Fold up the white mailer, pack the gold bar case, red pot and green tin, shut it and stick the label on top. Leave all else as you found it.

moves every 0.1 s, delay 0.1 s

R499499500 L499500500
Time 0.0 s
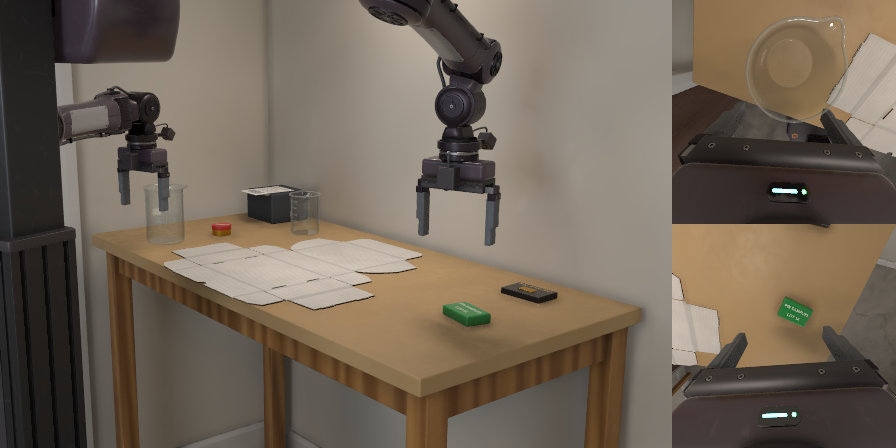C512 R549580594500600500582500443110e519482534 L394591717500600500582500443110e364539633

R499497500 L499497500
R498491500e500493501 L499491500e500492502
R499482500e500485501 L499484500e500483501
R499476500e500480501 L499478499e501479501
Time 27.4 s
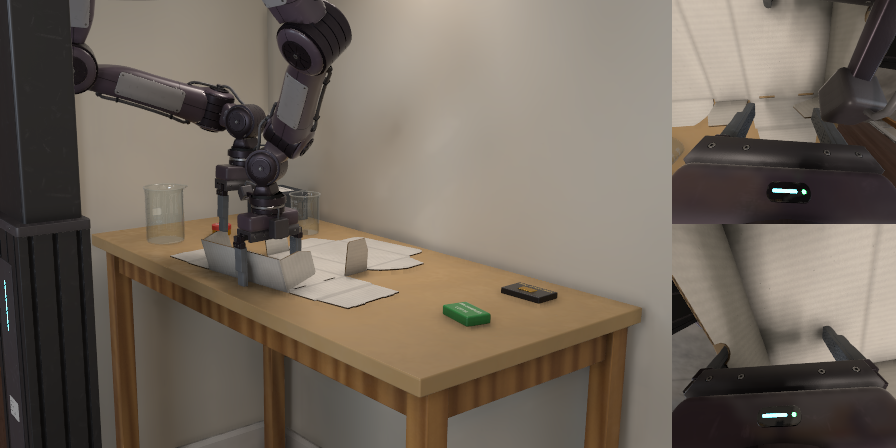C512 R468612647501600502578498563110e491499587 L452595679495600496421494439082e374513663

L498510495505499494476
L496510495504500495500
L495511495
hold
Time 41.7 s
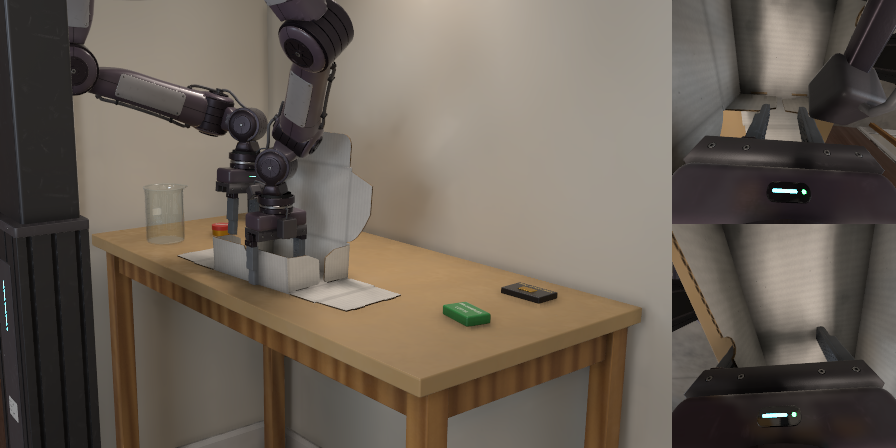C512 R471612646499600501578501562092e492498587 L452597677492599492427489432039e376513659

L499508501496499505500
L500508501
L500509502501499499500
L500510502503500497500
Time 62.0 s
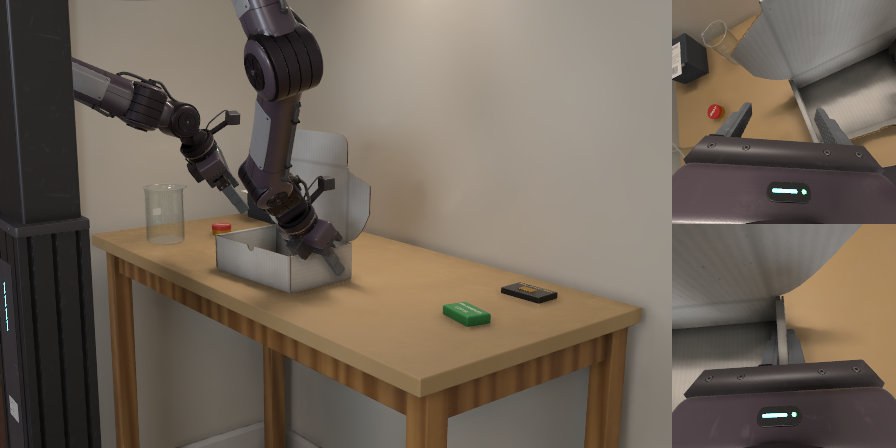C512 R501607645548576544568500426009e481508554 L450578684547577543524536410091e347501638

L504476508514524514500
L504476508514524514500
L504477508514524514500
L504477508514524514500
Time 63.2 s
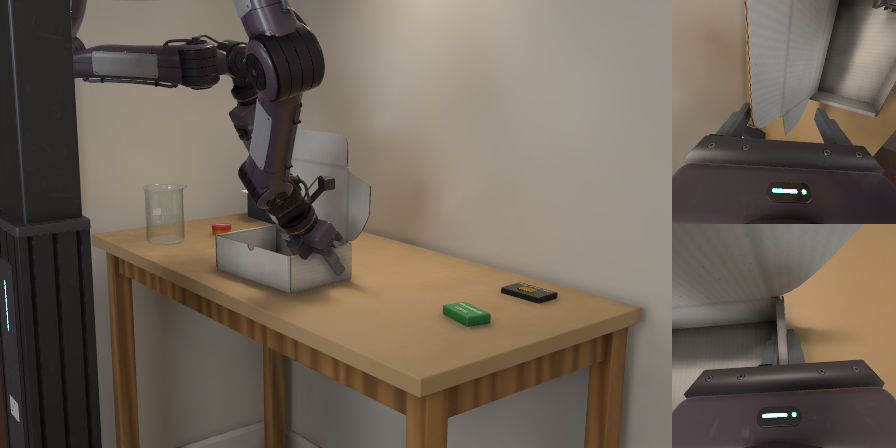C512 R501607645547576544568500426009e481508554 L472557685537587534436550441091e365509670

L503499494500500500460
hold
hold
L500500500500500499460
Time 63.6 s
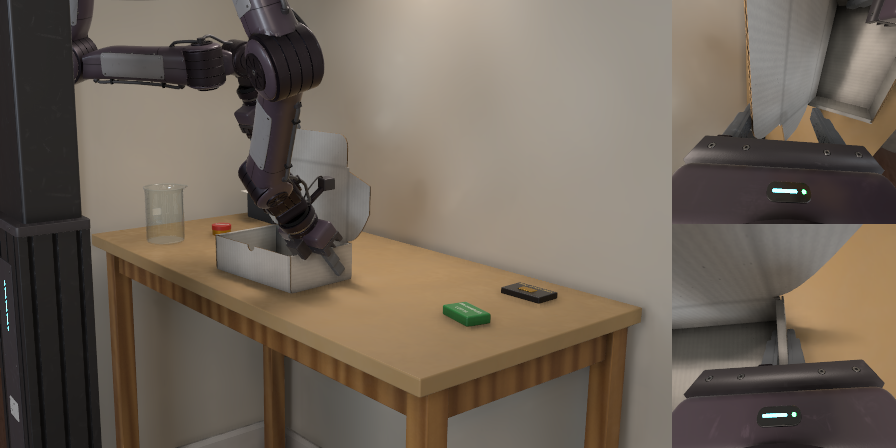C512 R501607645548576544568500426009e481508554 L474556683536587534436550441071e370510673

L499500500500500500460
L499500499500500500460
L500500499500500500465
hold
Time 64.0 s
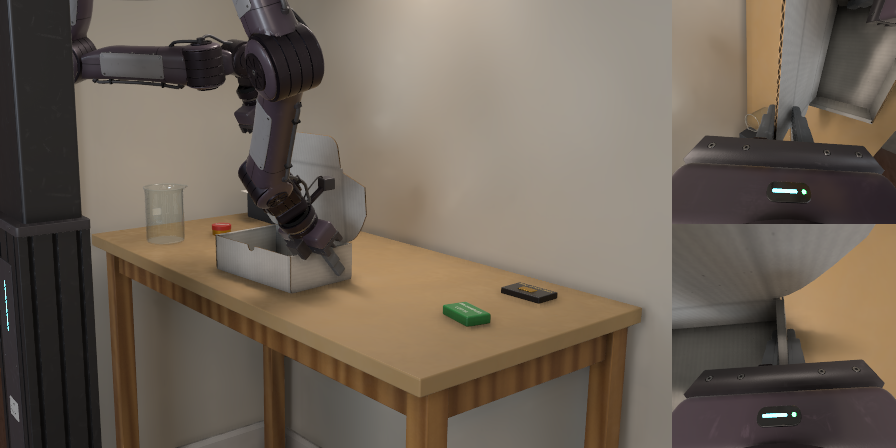C512 R501607645548576544568500427009e481508554 L474557683537587534436550441015e370510673

R500502499
hold
L500498500502499498500
L499499500506499493500
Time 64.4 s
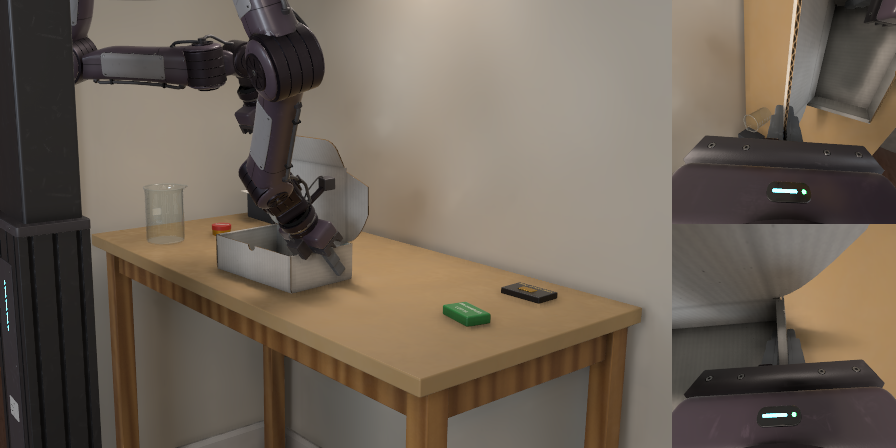C512 R501607645548576544568500426009e481508554 L474557682536587534436549441002e370510673

L499500500511500487500
L498501499517500482500
L498501499521499478500
L498502499522499476500
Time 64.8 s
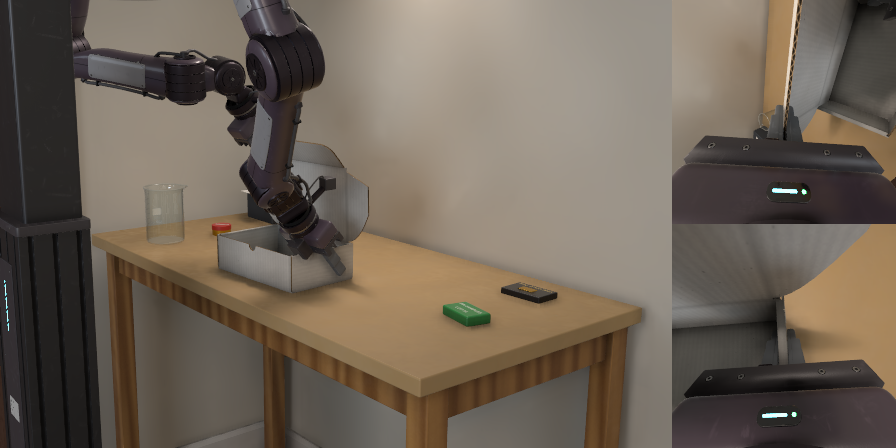C512 R501607645548576543567500426009e481508554 L474557682553570548449571453002e366508675

L498502499523499476500
L499502500523499476500
R499502498501500498525 L500502500521499478540e512509472
L500501500515499484540
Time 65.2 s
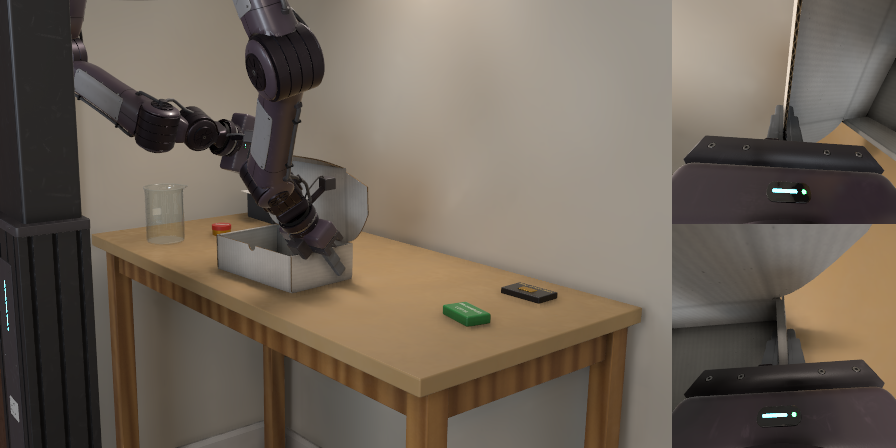C512 R501607645547577543568500426009e481508554 L473558682571527565480596481002e365509671

L499501499509498491540e508505478
L500500500504498496540
L500501500501499499540
L500501499500499500540
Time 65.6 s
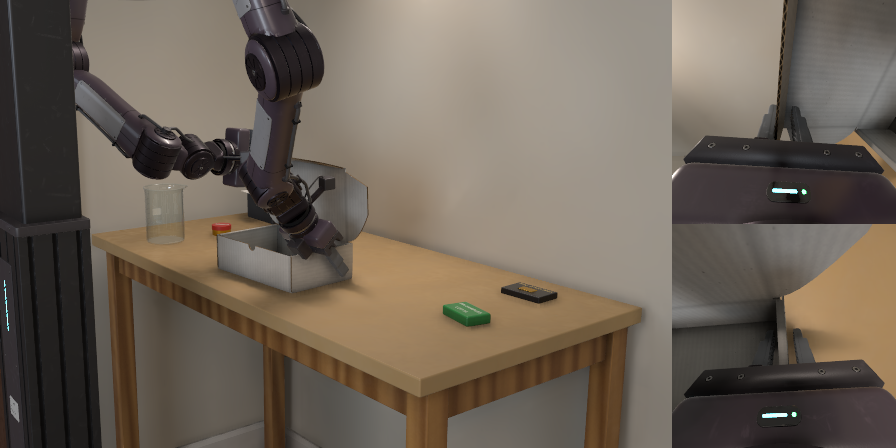C512 R501607645548576543568499426033e481508555 L473559682573510567493600493027e368511663

hold
L499500499
hold
hold
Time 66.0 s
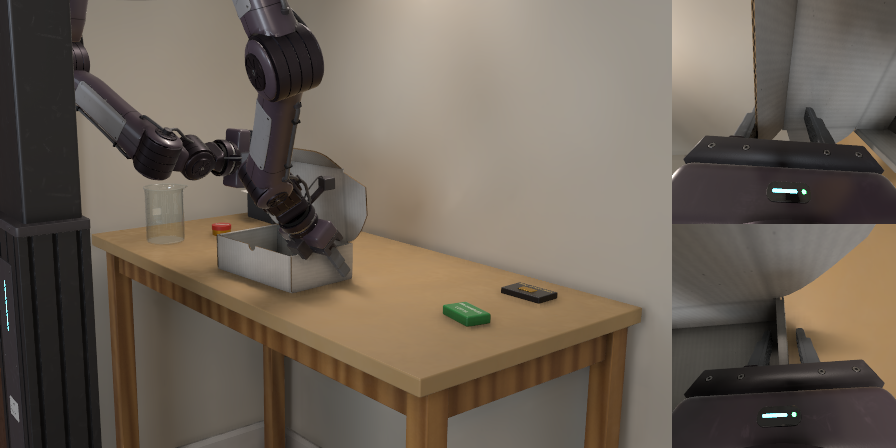C512 R501607645548576543567499426034e481508555 L473559682573510568493599493060e369511662

hold
hold
L499500500
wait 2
R497486499501499500500 L499499501494500506500e488497500
R495468498500499501500 L500498501488500513500
R490454490497500504500 L500497500484500518500
R488452476494502508540 L497496502481501521500
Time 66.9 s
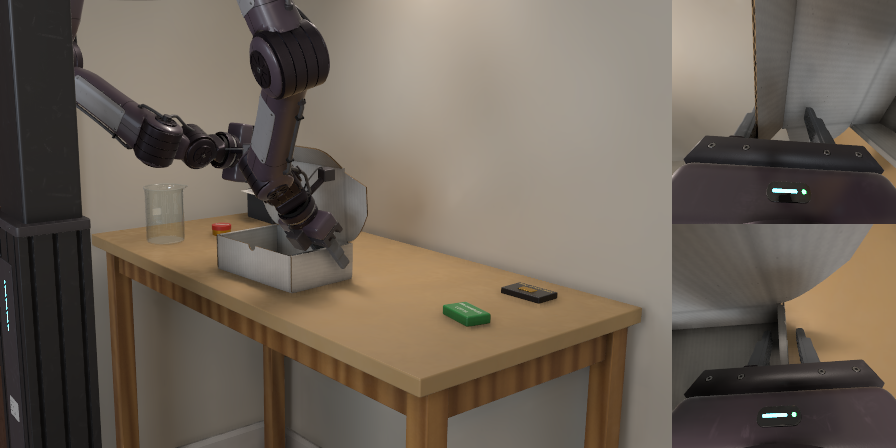C512 R500599644546577543568500427034e485504546 L473559682570528566480596481060e363510664

R506461464494506507540e514478459 L484494513481501519500
R529473458496509505540e512476462 L470493524484500516504
R546483462498511503540e508478469 L458495531486497511500
R554488470499512502533e506483479 L453498532486493505500e461467527
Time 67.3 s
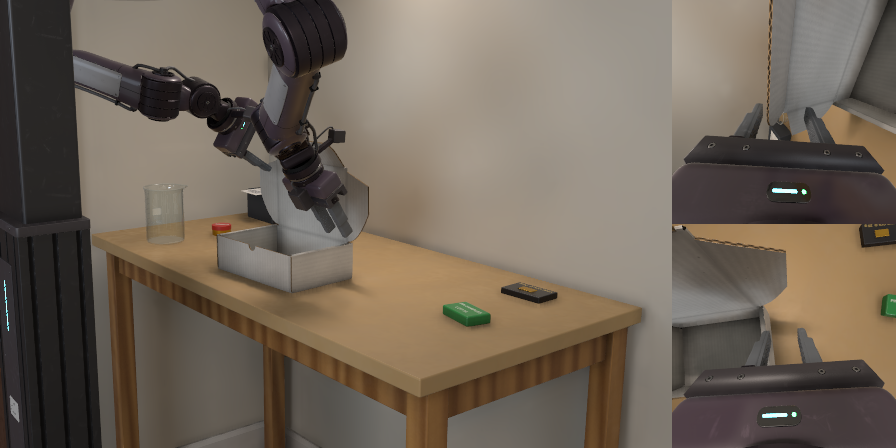C512 R504584631542584534562500421046e489497533 L467557688559558555457581460060e355505673

R560491480499511502500 L458505520484485499500e468475511
R563491487499511502500 L467511506481479494500
R565491490499510502500 L473514499480476493500
R564492492499510501500 L474515497480475492500
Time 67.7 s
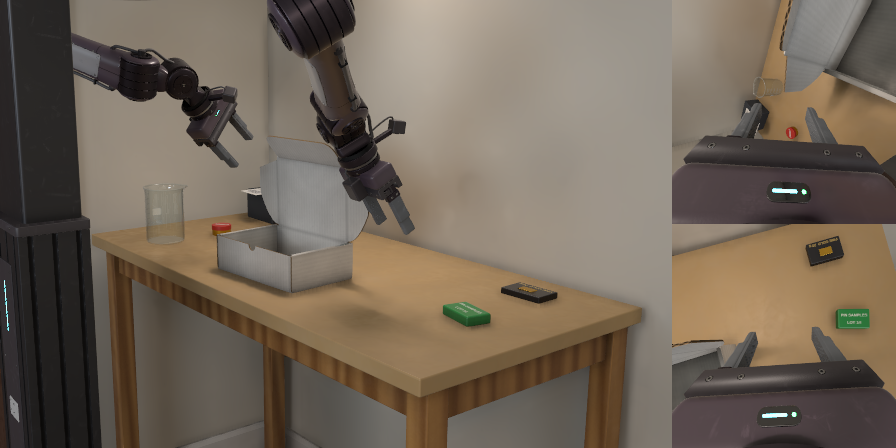C512 R533580620545586524546501411079e492492529 L448559697548573549472565430064e339493677

R564492493499510501500 L474515496480475492500
R563491493499509501500 L474515497481475492500
R561491493499509501500e516501526 L474515498481476492500
R557492493499509501500e517499528 L475514498482478493500
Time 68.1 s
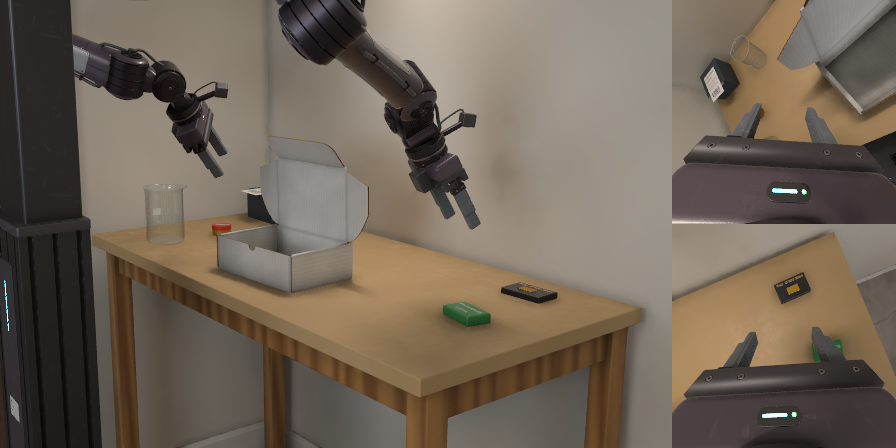C512 R562576617546587516532500405079e497494538 L437566695539582542509542410064e332488671

R547492494500508501500e515498526 L480511498485482494500
R533495496500505501500 L485508498489486495500
R517497497 L491504498494492498500
R504498499500501500500 L497501499
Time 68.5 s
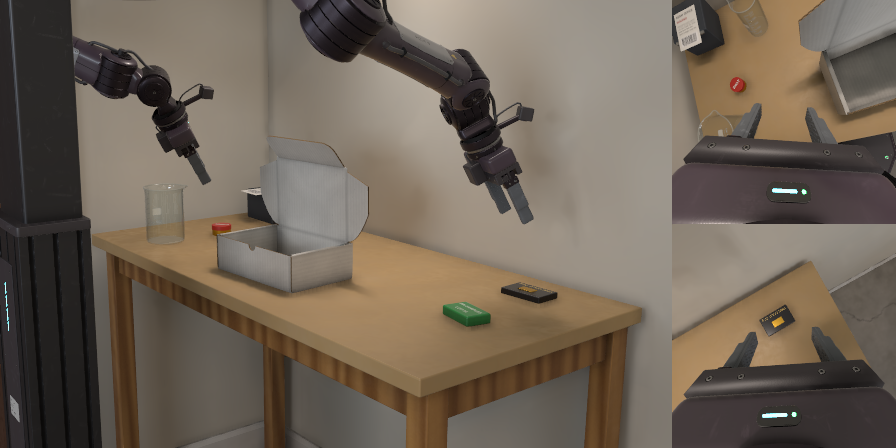C512 R579574615546588511523500403079e501493546 L430570695537586535533523408064e328485666

hold
hold
hold
hold
R499499498
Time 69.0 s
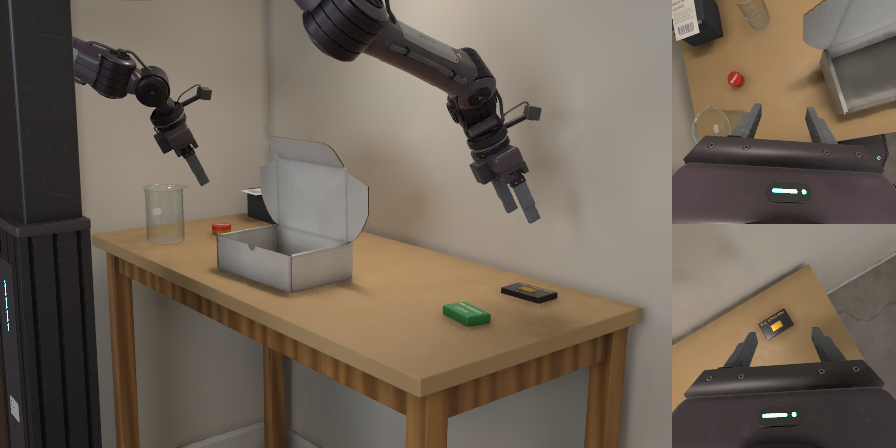C512 R581574615546588511522500403079e502493547 L429570695536587534535521409064e328485665

hold
R499498498
hold
hold
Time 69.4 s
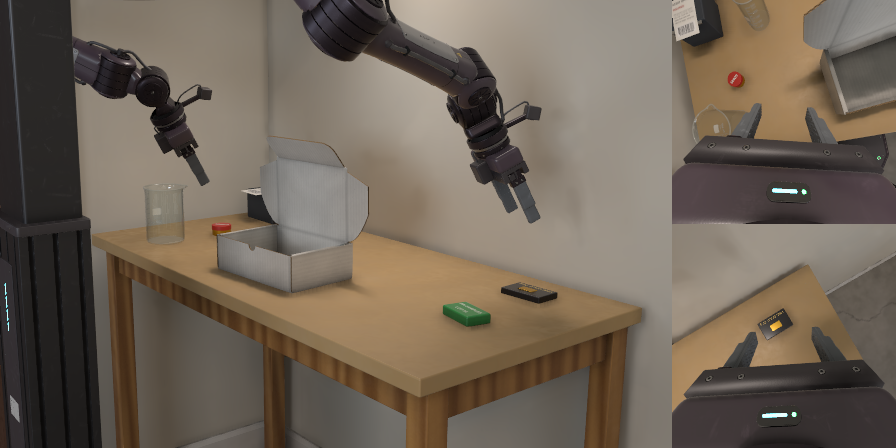C512 R581574614546588511522500403079e502493546 L429570695536587534535521409064e328485665

hold
R499501500 L499502500
R499507500e501508502 L499507500e500508498
R499515500e501516501 L499515499e500517498
R498522500e500522502 L499522499e500522499
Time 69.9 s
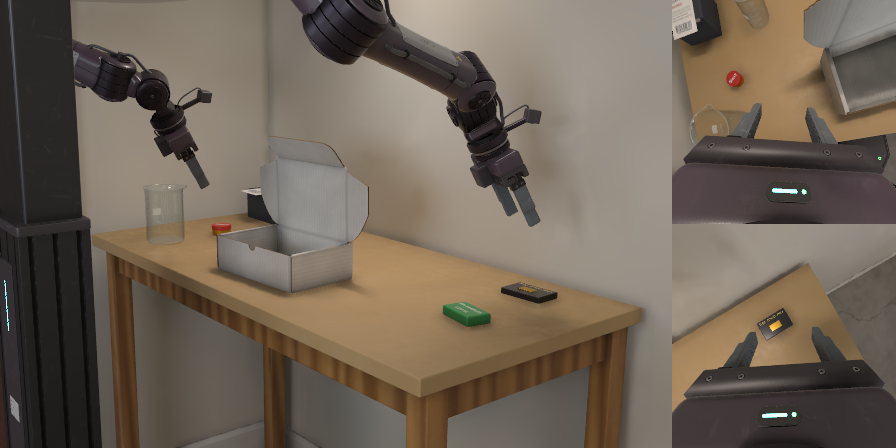C512 R581576614546588511522500403079e502494546 L429573695536587534535521409064e328487665

R499524500e500522503 L499525500e501523500
R499523500e500521502 L499523500e501522500
R499520500e501520501 L499521499e501521500
R499518499e500520501 L499519499e500520500
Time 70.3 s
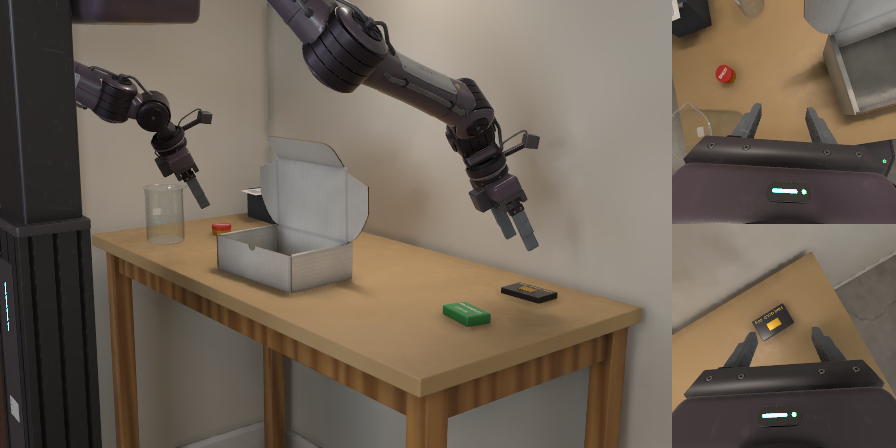C512 R581587615546588511522500403079e502503547 L429584695536587534535522409064e329496664

R499518499e500520501 L499518500e500520500
R499518499e501520501 L500518500e500520500
R499514500e501519499 L500515500e499519501
R499506500e501513499 L499507500e498512501
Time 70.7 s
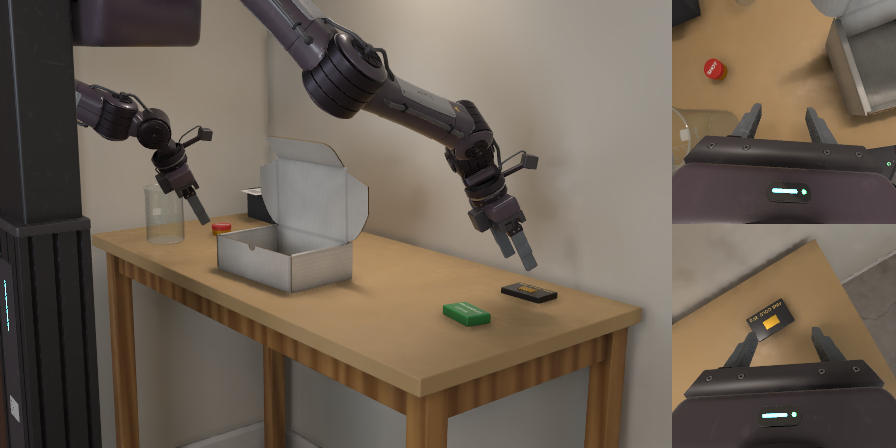C512 R581596615546588511522500403079e502514546 L429593695536587534535521409064e328507664

hold
hold
R499500499 L499500499
hold
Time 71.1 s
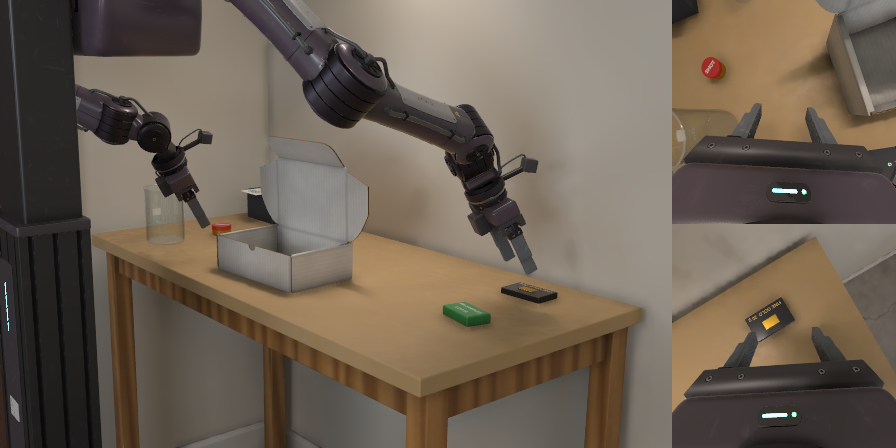C512 R581596614546588511522500403079e502515546 L429593695536587534535521409064e328508665

R500500500500500500532
R500500501500497500500
R501502503500493500500
R502504504500489499500
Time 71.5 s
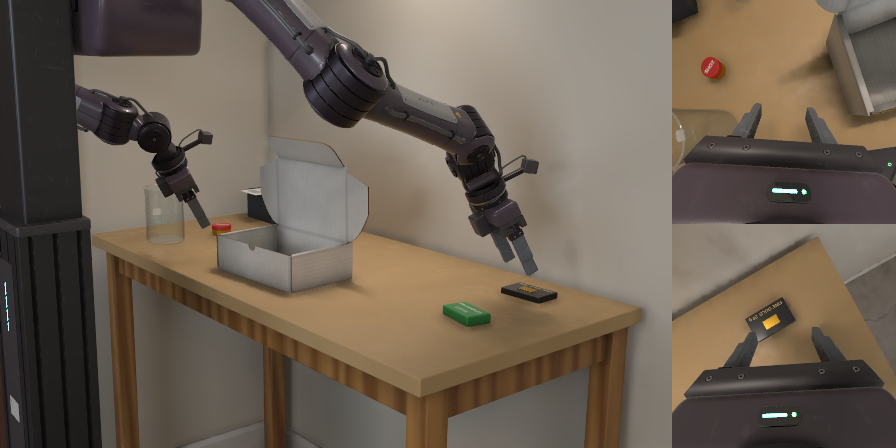C512 R581597615545588513527500404084e502515546 L429593695536587534535521409064e328508665

R503505506500487500500
R505506506500485500500
R505507508500482500500
R504507508500481500500
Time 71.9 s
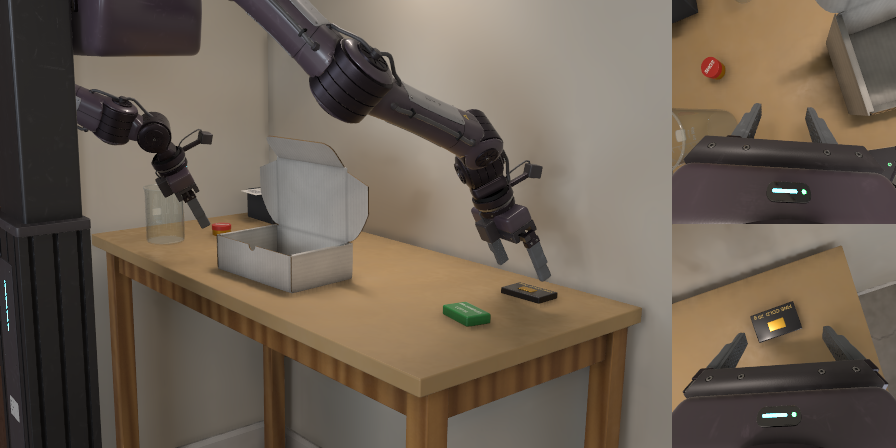C512 R583600618541588523549500413110e505513549 L429593695536587534535521409064e328508665

R505507508500482500500
R505511507500488500500
R506515506
R507517506
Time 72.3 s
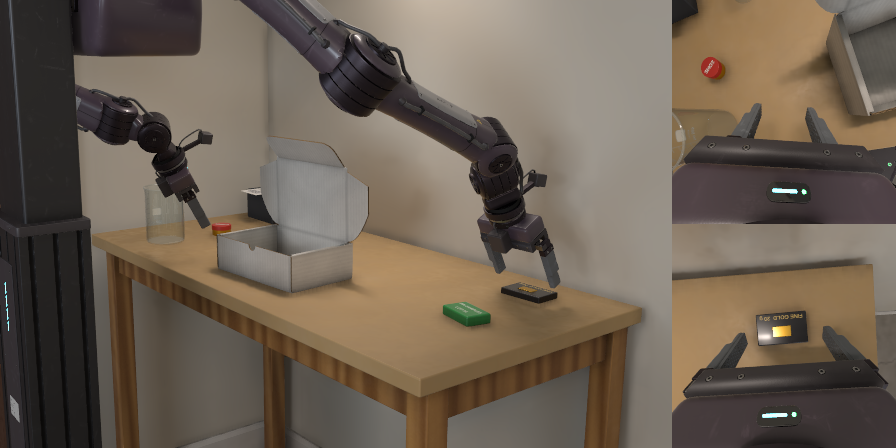C512 R586604621536588530564500423110e507512554 L429593695536587534535522409064e328508665

R506517506500500500471
R504512504
R501505502
R500500500500501499500
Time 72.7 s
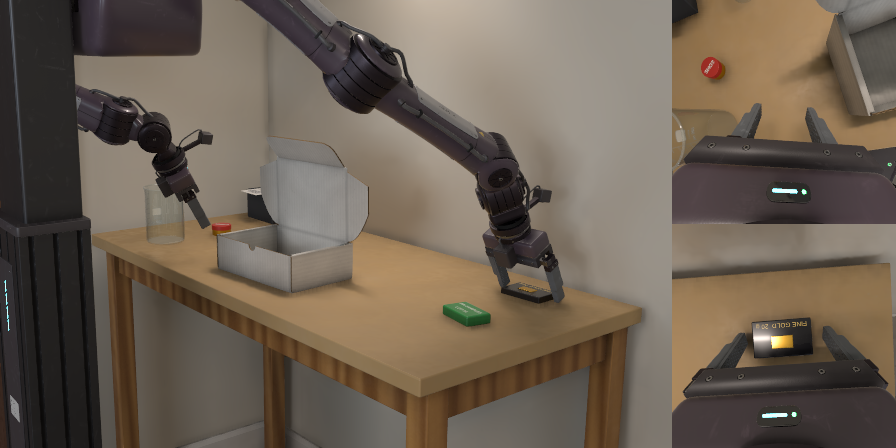C512 R588611623536588530564500423110e508512565 L429593695536587534535521409064e328508665

hold
hold
hold
hold
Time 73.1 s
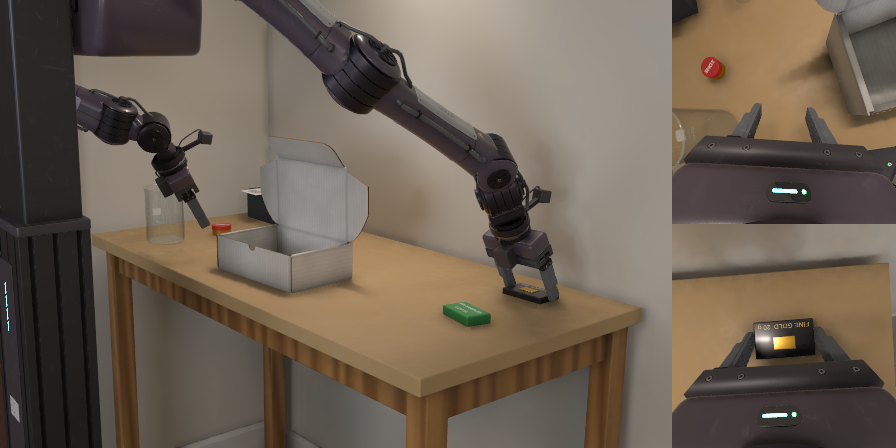C512 R588611623537588530563500422085e508512566 L429593695536587534535522409064e328508665

hold
R499498499500500500493 L499499500
R499493499500500500504e501492503 L499493500e501494500
R499484499e501483504 L499485499e501486500
R499476500e501478502 L499478499e501480500
R498473499e501478497 L499474500e500478500
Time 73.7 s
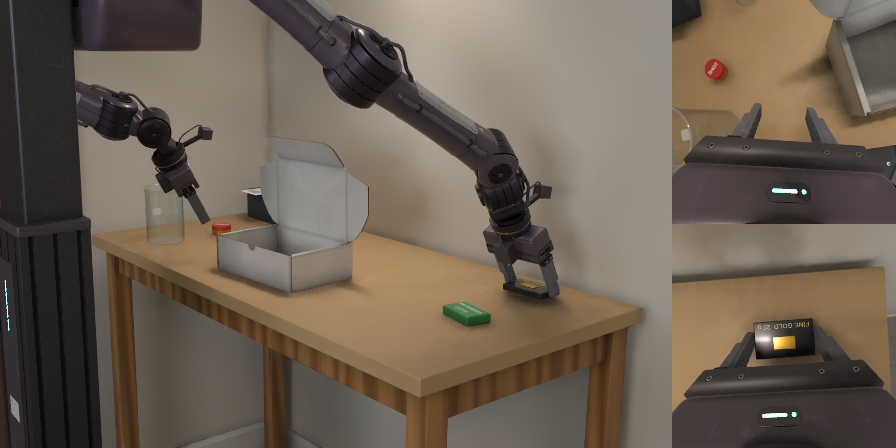C512 R589608623537588530563500423085e508509566 L429589695536587534535521409064e328505665

R498473499e501478497 L499474500e499478501
R499476499e501478500 L499477499e500479501
R499479500e500479503 L500480499e501481500
R499479500e500480504 L500481500e501481500
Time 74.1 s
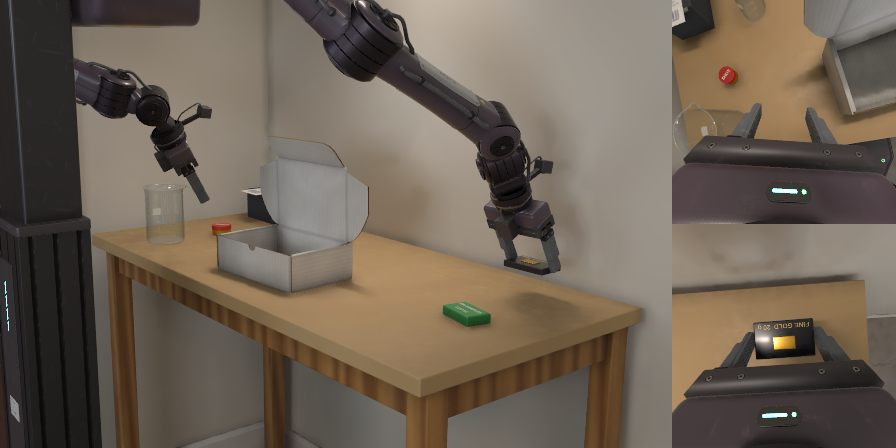C512 R588597623536588529563500423085e508499564 L429579695536587534535521409064e327495665

R499480500e500479505 L499481500e501481500
R499484500e500479509 L499485500e502482499
R499491500e500486509 L499492499e502490499
hold
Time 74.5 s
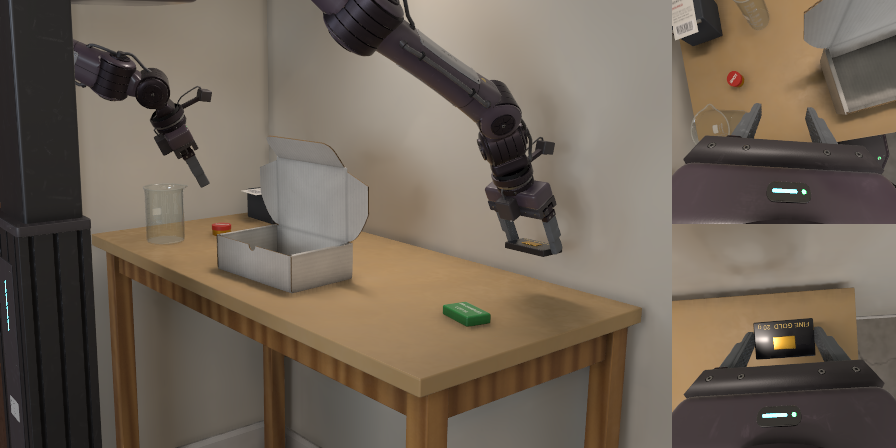C512 R589589623536588530563500423085e508490565 L429571695536587534535521409064e328486665

L499500500
hold
hold
R482497497
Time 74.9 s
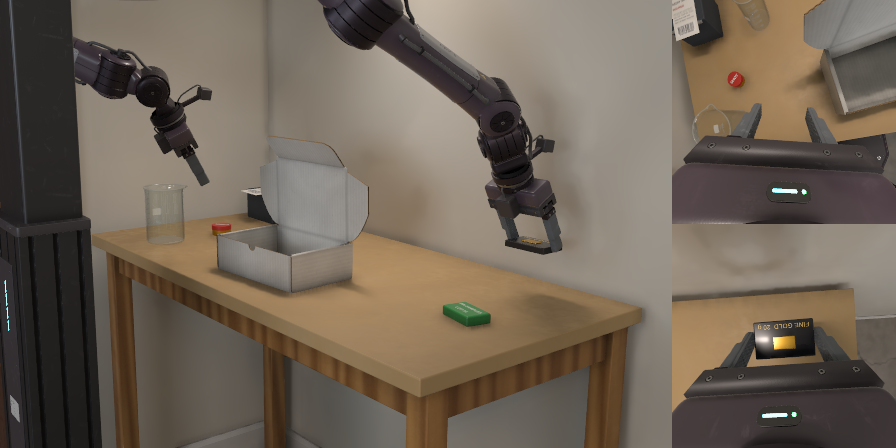C512 R589589623537588530563500423085e508489566 L429571695536587534535521409064e328485665

R465496496
R451495493
R443495493500499500500
R438495493
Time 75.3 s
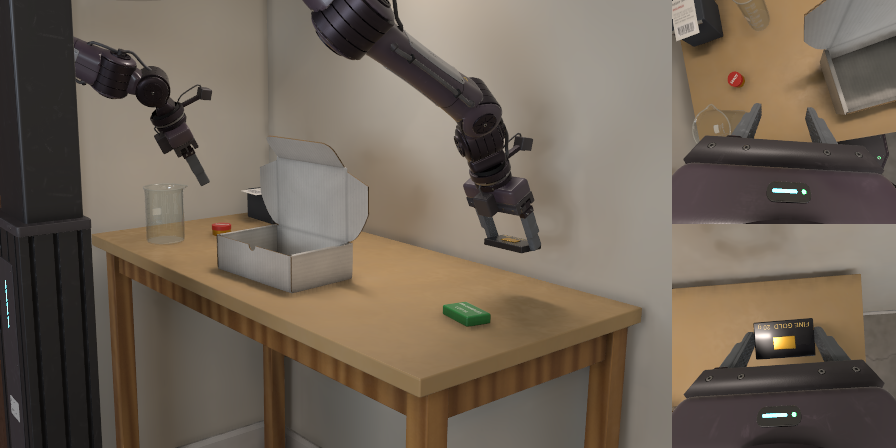C512 R576588622537588529563500422085e503493551 L429570695536587534535521409064e328485665

R437495495
R436495496
R435496497501499500500e486495472
R436497499
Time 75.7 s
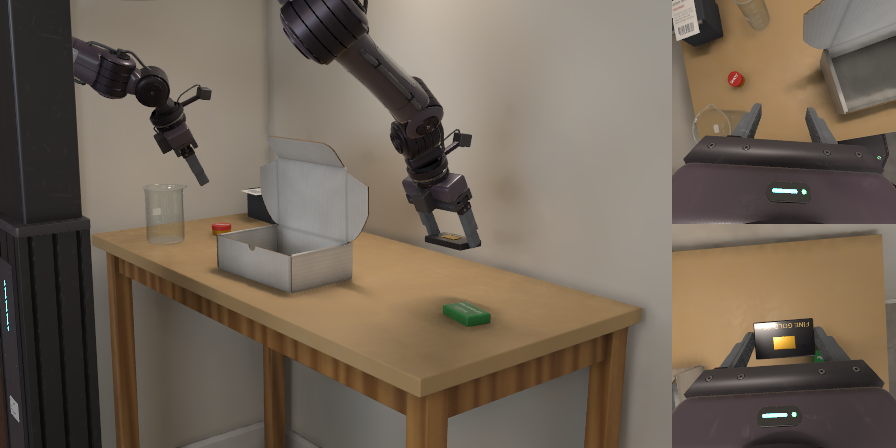C512 R549586619536588529564499423085e494493533 L429570695536587534535522409064e328485665

R436498502500498500500
R436499507500498500500
R437499513500498500500
R442500525
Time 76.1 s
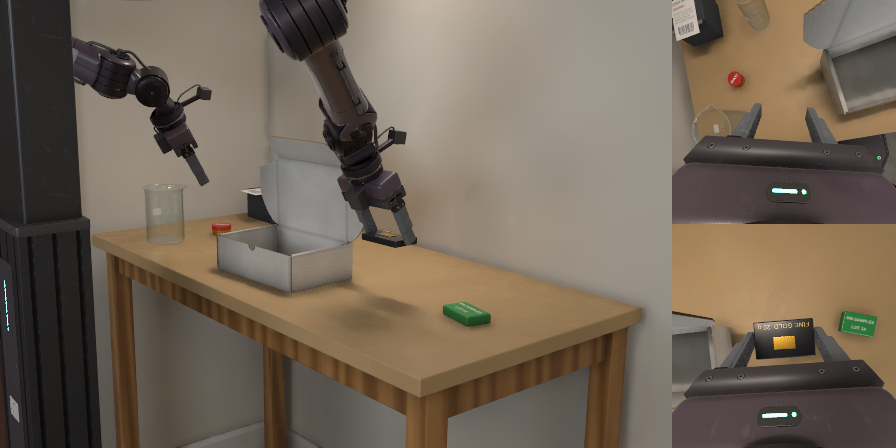C512 R517585621536588531565500424085e487494526 L429570695536587534535522409064e328486665

R449501536500499500500e492520526
R457502546500499500500e494523537
R463502551e492524544
R465502553e490522549
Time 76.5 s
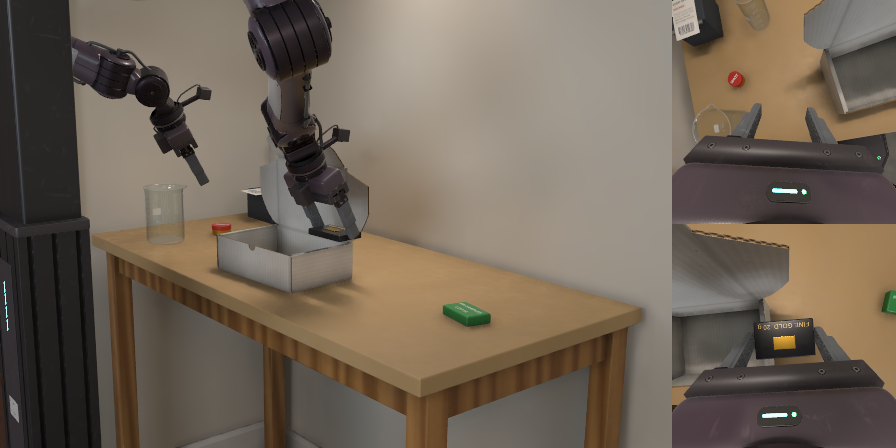C512 R498586635535588531566500425085e484501535 L429570695536587534535521409064e328486665

R466502553e489517552
R466502552500499500500e487513552
R468501549e485510550
R474501540e486506541
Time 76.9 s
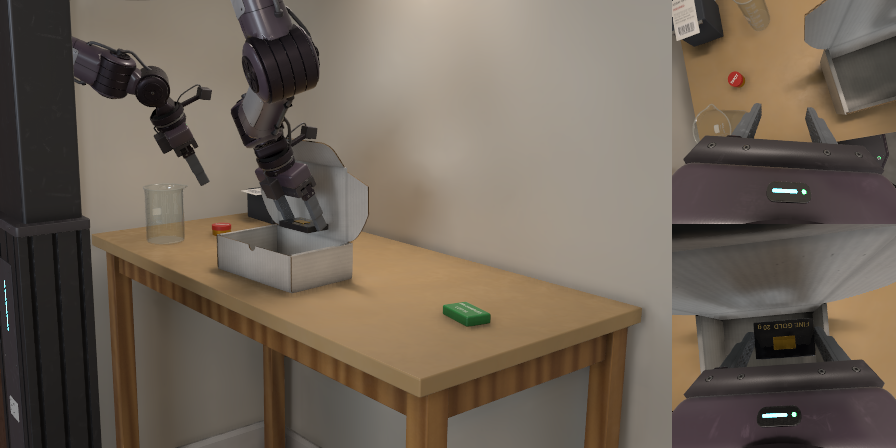C512 R483587658535588531567499426085e479509558 L429570695536587534535521409064e328485665

R480500529
R489499515
hold
hold
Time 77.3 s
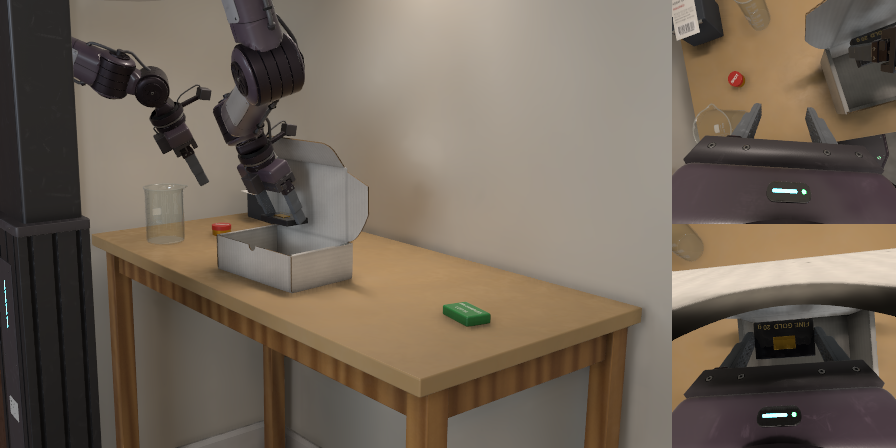C512 R475588672535589531567499426085e474510572 L429571695536587534535521409064e328486665

hold
R500500499
hold
R500503499
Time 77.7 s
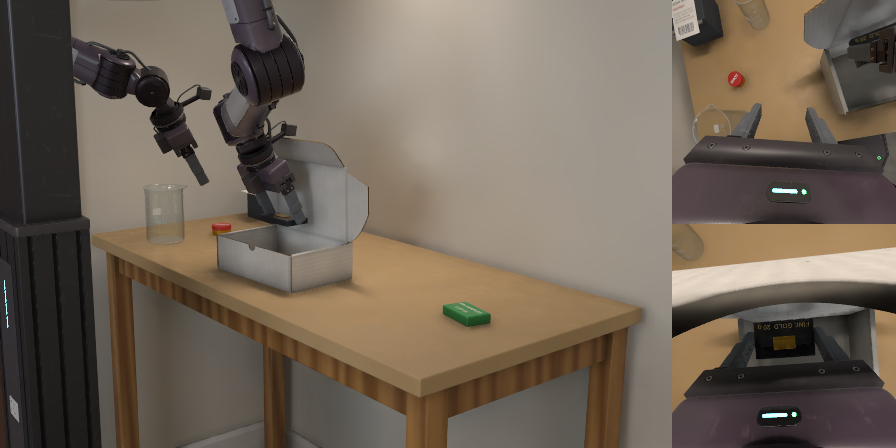C512 R475588672535588531567500426085e474510572 L429570695536587534535521409064e328486665

R501512497
R501522496
R502530497501500500500
R502535498
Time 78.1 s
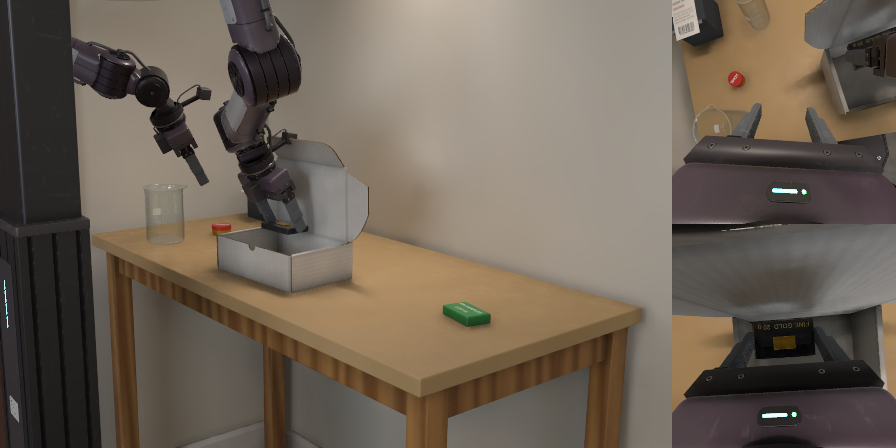C512 R475593672535589531567499426085e472511573 L429571695536587534535521409064e328486665

R502536498
R501530499
R500517499
R500505499500500500511
